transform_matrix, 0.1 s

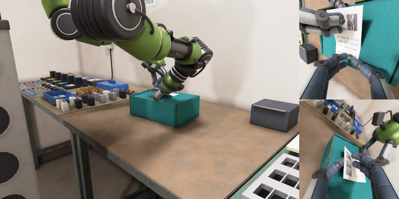R 418 19 119, 27 87 -42, 72 11 68, 11, tips 0 -14 146, 12 14 147, -12 14 147. L 503 57 109, 7 -50 -87, -12 86 -50, 8, tips 0 13 145, 12 -12 146, -12 -12 147. Base. Camera -136 -575 299, 63 73 -26, 75 -66 -3
right matrix: -0.637 0.721 0.272 0.418 0.489 0.106 0.866 0.019 0.596 0.685 -0.420 0.119; gripper: 0.011; thumb: 0.000 -0.014 0.146; index: 0.012 0.014 0.147; middle: -0.012 0.014 0.147
left matrix: -0.990 -0.118 0.074 0.503 -0.139 0.857 -0.495 0.057 -0.005 -0.501 -0.866 0.109; gripper: 0.008; thumb: 0.000 0.013 0.145; index: 0.012 -0.012 0.146; middle: -0.012 -0.012 0.147
base: 0.000 0.000 0.000

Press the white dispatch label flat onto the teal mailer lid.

right matrix: -0.637 0.722 0.270 0.415 0.488 0.107 0.866 0.018 0.597 0.683 -0.421 0.120; gripper: 0.012; thumb: 0.000 -0.015 0.146; index: 0.012 0.013 0.147
left matrix: -0.990 -0.120 0.072 0.502 -0.140 0.858 -0.494 0.057 -0.002 -0.499 -0.866 0.105; gripper: 0.019; thumb: 0.000 0.024 0.149; index: 0.012 -0.012 0.147
